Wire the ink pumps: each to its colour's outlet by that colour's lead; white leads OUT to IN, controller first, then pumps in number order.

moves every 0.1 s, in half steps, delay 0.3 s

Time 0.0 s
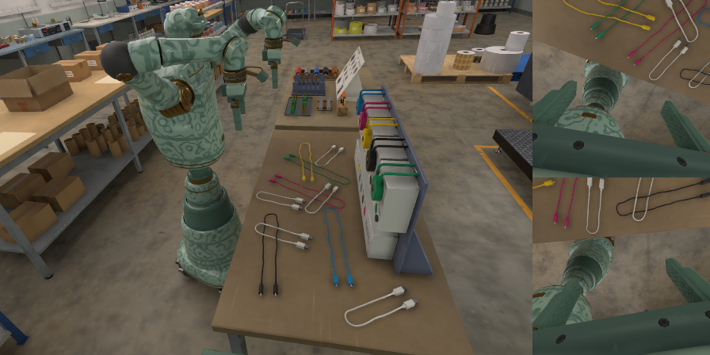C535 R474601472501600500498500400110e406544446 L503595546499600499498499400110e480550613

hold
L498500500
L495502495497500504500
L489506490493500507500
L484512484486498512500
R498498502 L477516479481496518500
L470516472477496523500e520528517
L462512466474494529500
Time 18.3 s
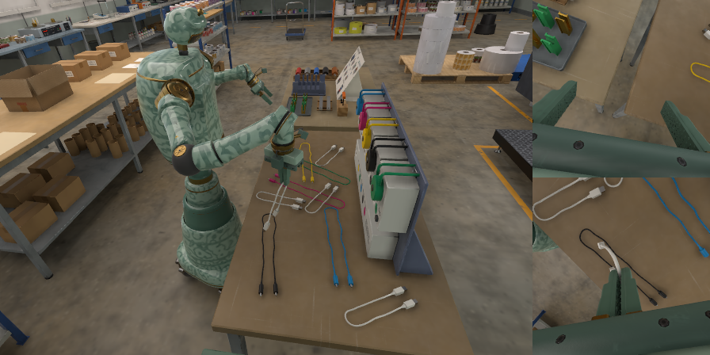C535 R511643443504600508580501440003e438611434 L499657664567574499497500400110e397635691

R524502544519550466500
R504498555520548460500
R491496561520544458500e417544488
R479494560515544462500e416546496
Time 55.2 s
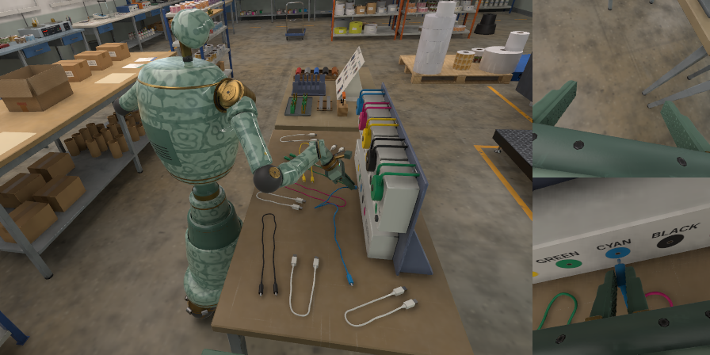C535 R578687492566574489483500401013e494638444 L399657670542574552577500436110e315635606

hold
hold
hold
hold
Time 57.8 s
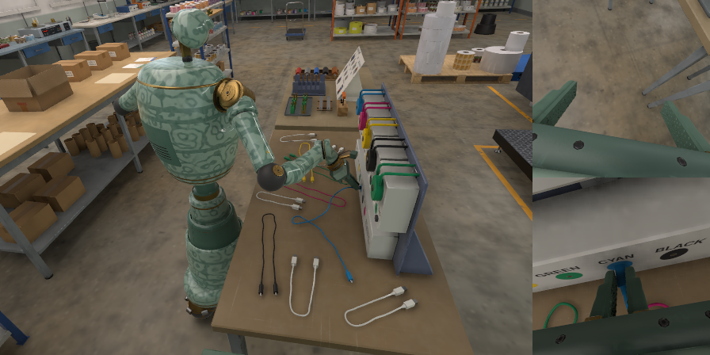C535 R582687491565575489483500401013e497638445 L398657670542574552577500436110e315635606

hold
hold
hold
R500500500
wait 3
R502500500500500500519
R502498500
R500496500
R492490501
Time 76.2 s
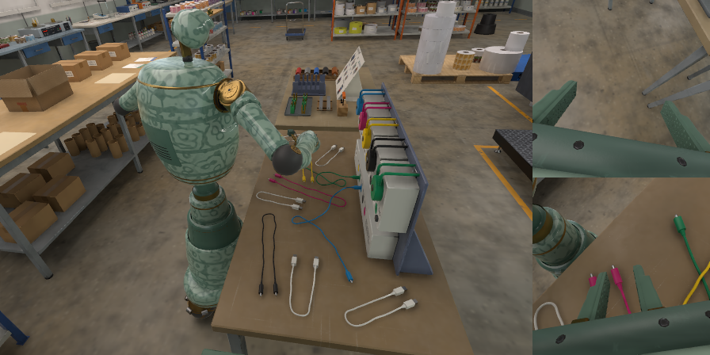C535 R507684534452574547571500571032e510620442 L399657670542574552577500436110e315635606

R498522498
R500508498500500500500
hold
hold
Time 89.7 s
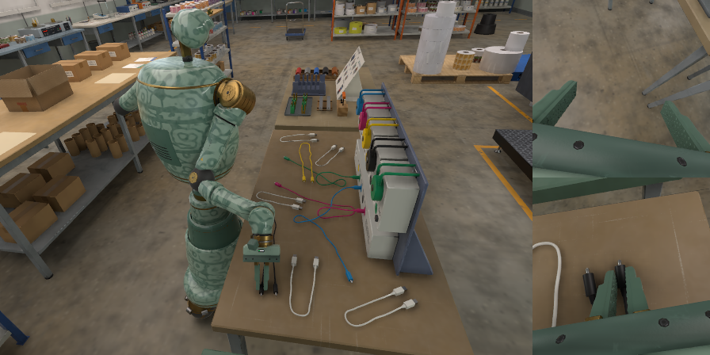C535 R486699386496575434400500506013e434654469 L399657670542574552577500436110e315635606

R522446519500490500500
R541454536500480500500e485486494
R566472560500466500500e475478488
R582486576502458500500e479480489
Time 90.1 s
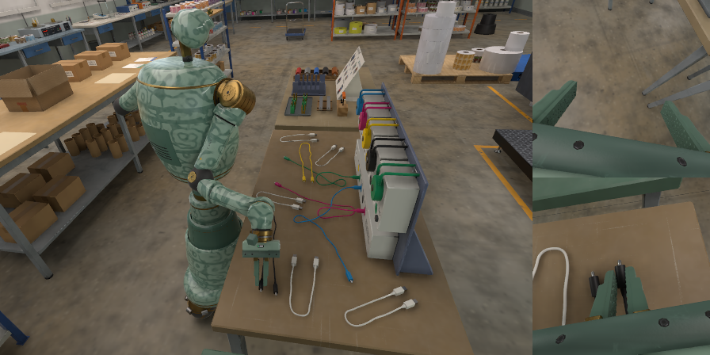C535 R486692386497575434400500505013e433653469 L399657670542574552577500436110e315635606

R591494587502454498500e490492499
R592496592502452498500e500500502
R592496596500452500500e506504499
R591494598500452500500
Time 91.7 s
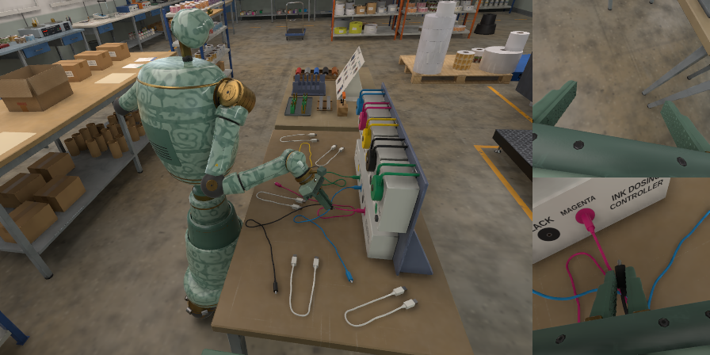C535 R550682460561575474461500408013e448655461 L399657670542574552577500436110e315635606

R567516509502492500500
R561518496
R542514492500500498500
R521506493
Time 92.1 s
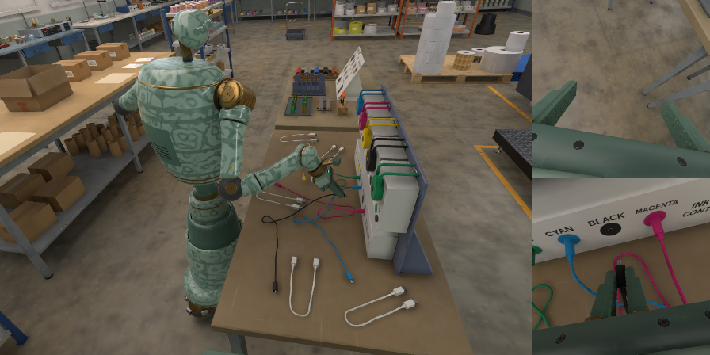C535 R565683475565575489483500401013e463657458 L399657670542574552577500436110e315635606

R506502497
hold
hold
hold
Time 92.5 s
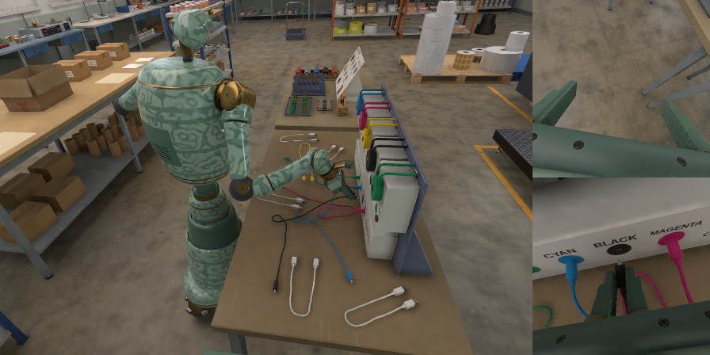C535 R574686475565575490484500401013e471658458 L399657670542574552577500436110e315635606

R500500498500500502500
R505500497
R509500495500498502500
R511500495500498502500
R510500497
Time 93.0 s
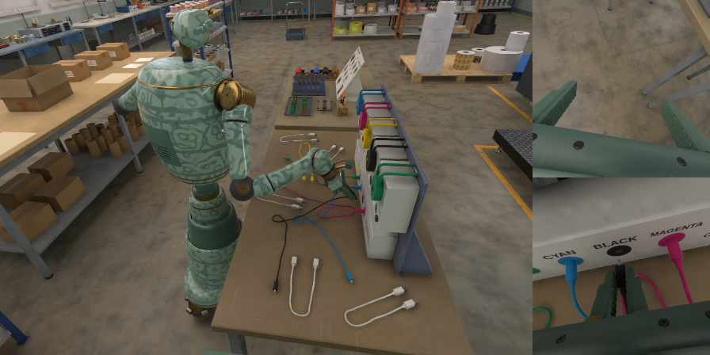C535 R575686474565575490484500401013e471658459 L399657670542574552577500436110e315635606

R510500497
R510500497
R510498497
R510498499
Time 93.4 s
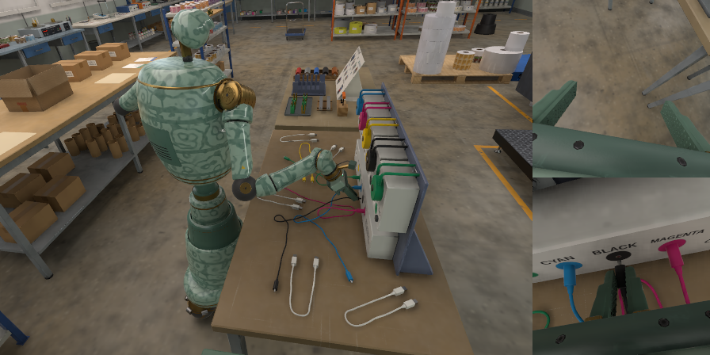C535 R577686474564576490485500401013e474657458 L399657670542574552577500436110e315635606

R512498498
R516498498
R519498497
R521498497
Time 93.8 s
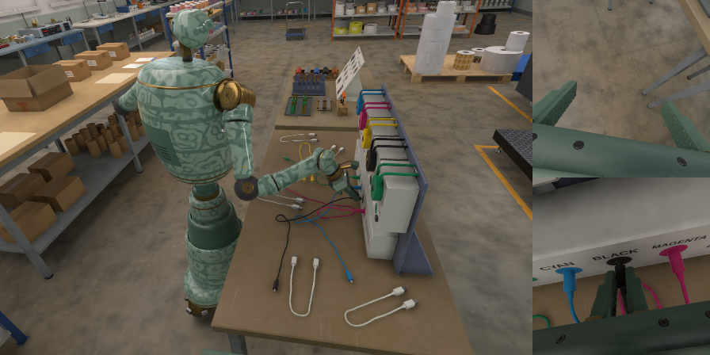C535 R578687473564577490485500401013e476657458 L398657670542574552577500436110e315635606

R525498495
hold
R502502498500500500500
R504500499500500498500
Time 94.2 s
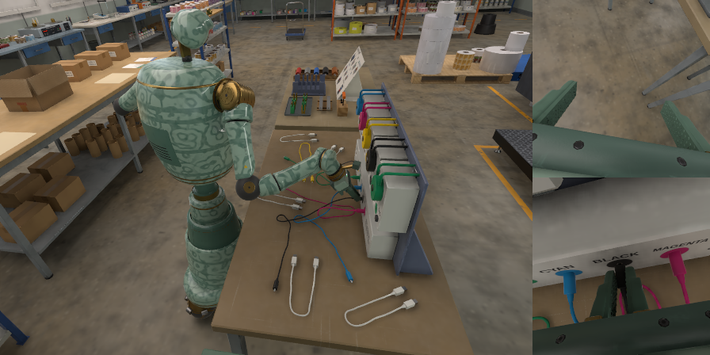C535 R579687473563577490485500401013e477657458 L398658670543574552577500436110e315635606

hold
hold
hold
hold
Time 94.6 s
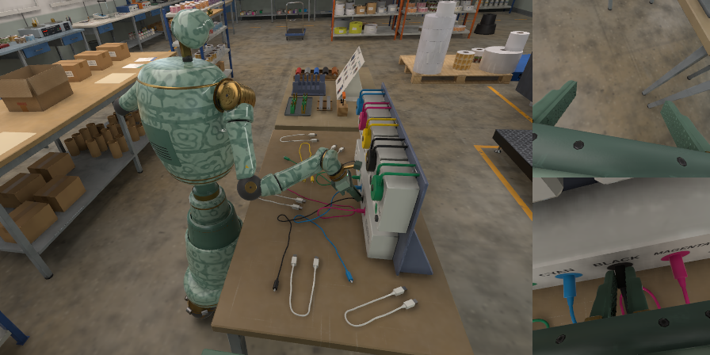C535 R580687473563577490485500401013e478657458 L399657670542574552577500436110e315635606

R502500500500500500500
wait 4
R500500500
hold
hold
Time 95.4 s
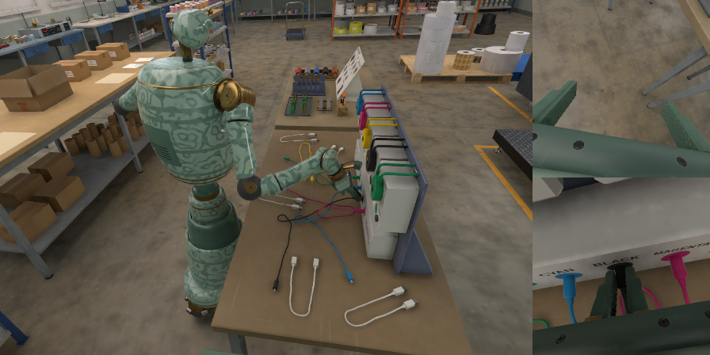C535 R580687473563577490485500401013e478657458 L399657670542574552577500436110e315635606

hold
R502500500500500500519 L500500500500500500460
R502498498 L500500500500500500460
R498494500 L500502500500504500460
R492490501 L500506498500512500462
R479476503 L503516496500530500500
R465464503 L505524495500548500500
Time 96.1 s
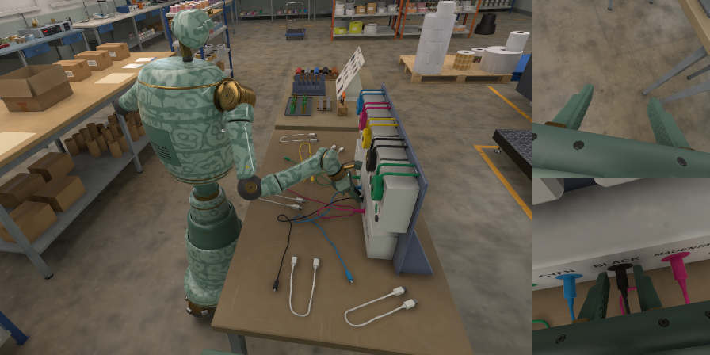C535 R580687473563577490485500401032e478657458 L399658670543574552577500436059e315635606

R442458508 L507530493498560498500e490484501
R424460510 L505532493498566498500e494484513
R413464500 L505532491500570498500e500482526
R409466483500498500500 L503534490500570498500e507482539
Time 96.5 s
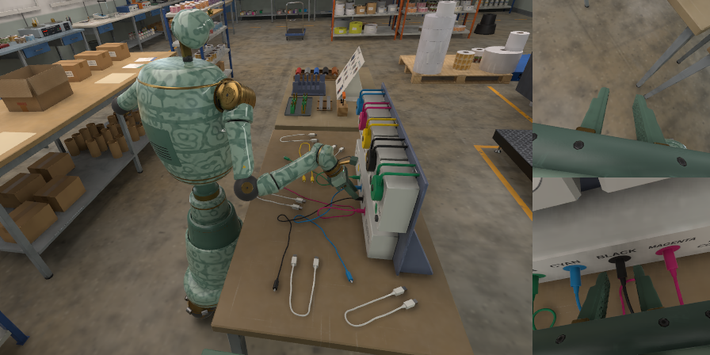C535 R575681474563577490485500401032e475656457 L400661669554575539558501419032e313633604

R416466454500496498500 L504534488500570498500e513484548
R425466429501496496500 L502534488500570498500e520484557
R433466414501494496500e400436478 L502530488500566500500e526486558
R436466408e407452501 L499526490500558500500e526488556
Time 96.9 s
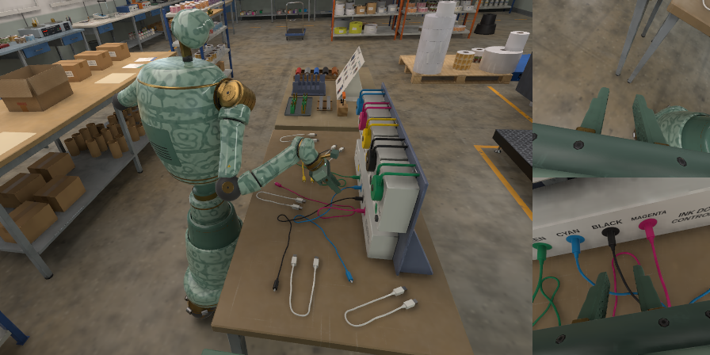C535 R557673472563577491486500401032e460654454 L401669668566574508513500401032e313630609

R442466413501496496500e424476524 L499516494500538500500
R448470426501496496500e440486528 L499508496500520500500
R463480446e463494519 L500504498500508500500
R482490471e484502512
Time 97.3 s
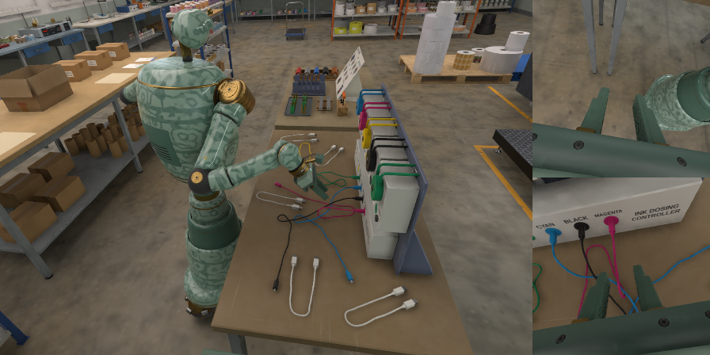C535 R543666455565575493490500401032e439643451 L401675666564574479469500405032e318627621

R495498489500500500500
hold
hold
hold
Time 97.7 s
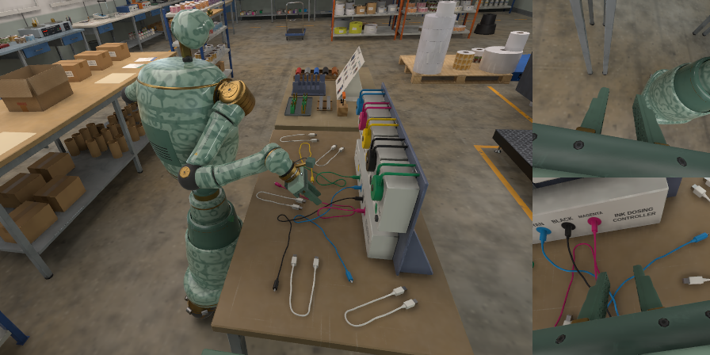C535 R536662445567574494492500400032e431641455 L400676666563574476464500407032e320627624

R500500500
hold
R500502500
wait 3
B500499498
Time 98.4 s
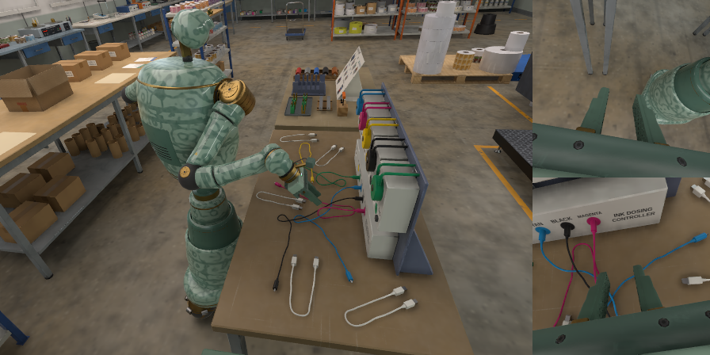C535 R536662445567574494492500400032e431641455 L401676666563574476464500407032e320627624

B500497493
B499495485
B498492476
B497489468
B497486460
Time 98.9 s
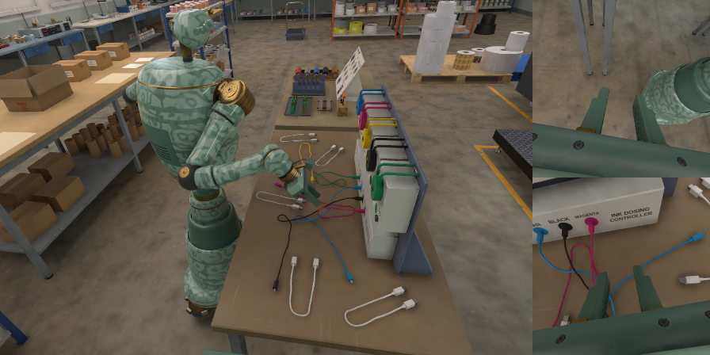C535 R535662443567574493490500400032e430641455 L403676665562574475463500407032e321627624

B496483453
B496481446
L500498498 B495479440
B494477434
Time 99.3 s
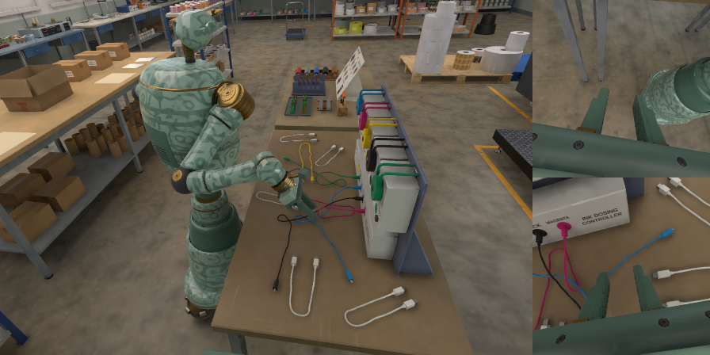C535 R529662427566574487480500402032e426641451 L419676662559574469454500411032e331627628

B493475429
B493474425
B493473421
B493472418
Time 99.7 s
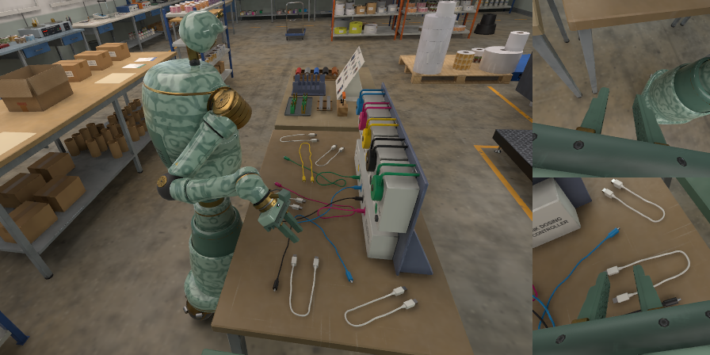C535 R513662401562574475463500407032e417641443 L447676652553574459439500421032e354627634

B492471416
B492470414
R500500498 B492470414
B492470415
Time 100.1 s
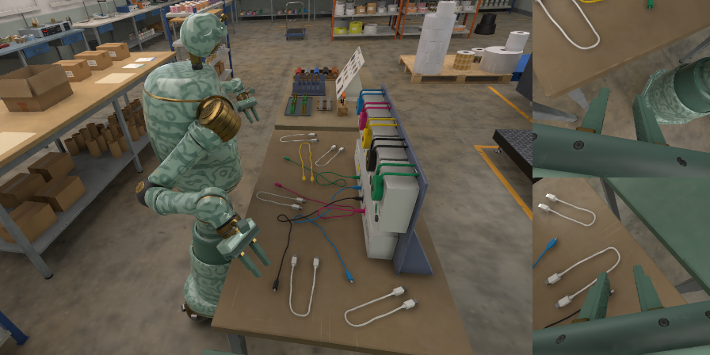C535 R486662372555574462442500418032e402641435 L480676631542574448422500438032e385627636

B492471415
B492472418
B492472420
B493473423
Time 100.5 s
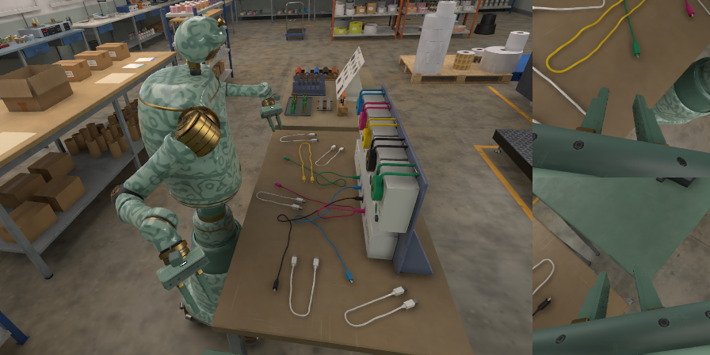C535 R451662349543574449424500435032e385641431 L509676601527574439409500459032e418627630

B494475427
B494477433
B494478438
B495481445
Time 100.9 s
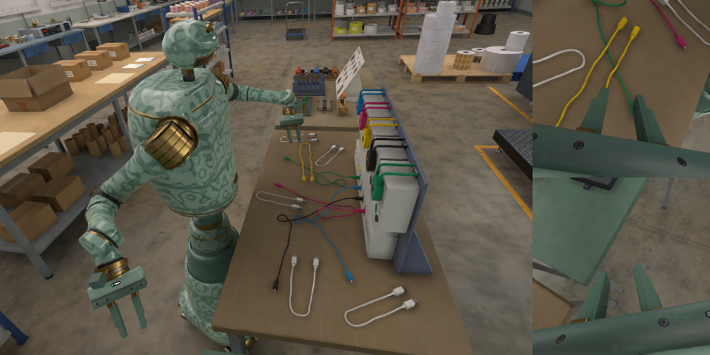C535 R414663336531574441411500454032e368641431 L529676568513574434402500481032e447627616

B496483451
B497486459
B498488467
B498491475
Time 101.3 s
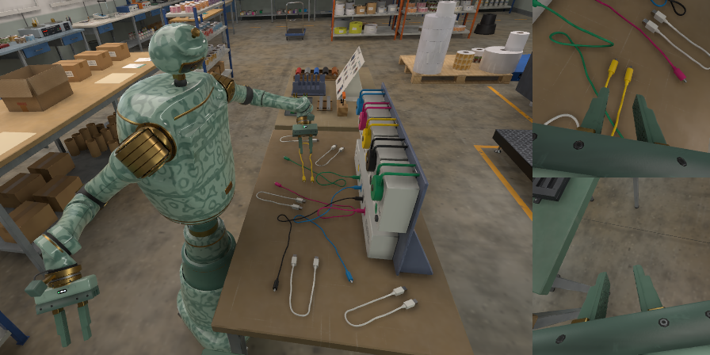C535 R384663332520574436404500471032e355641433 L538676540501574433400500498032e467627602

B499494482
B499497491
hold
hold
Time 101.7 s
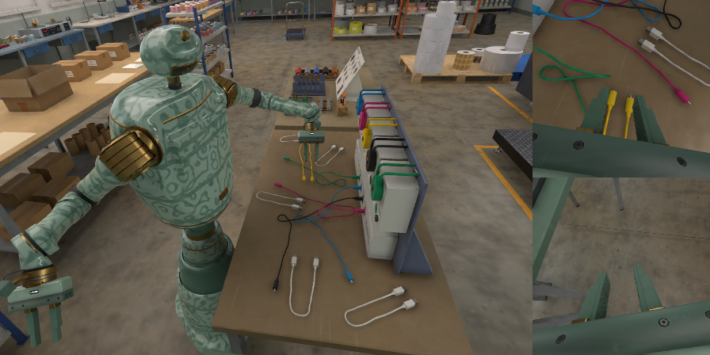C535 R369663332514574435402500479032e349641436 L541676525495574433400500507032e477627592

hold
hold
L500506498
L499518494500502500500
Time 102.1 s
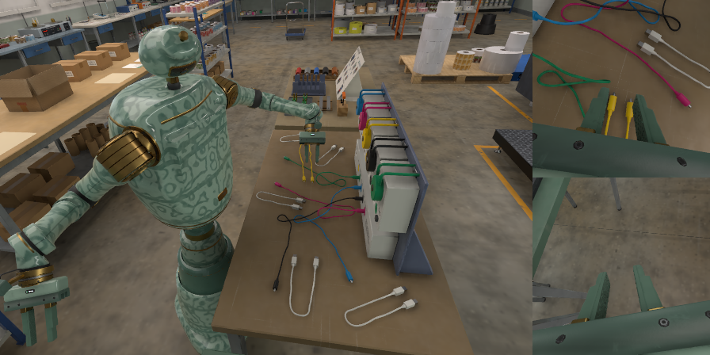C535 R367662332513574435402500480032e348641436 L541676524494574433400500508032e478627590

L499542490500504500500
L498562488500504500500
L497568492
L499560496
L498540498
